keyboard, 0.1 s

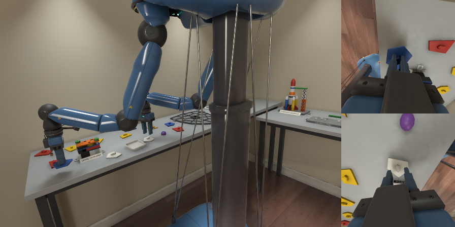R -171 390 1042, 0 100 0, 86 0 -50, 34. L -519 377 721, 0 100 0, -51 0 86, 12. Base. Camera 445, -2 26 96, 100 8 0

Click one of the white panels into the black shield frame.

R> f5 L> x12
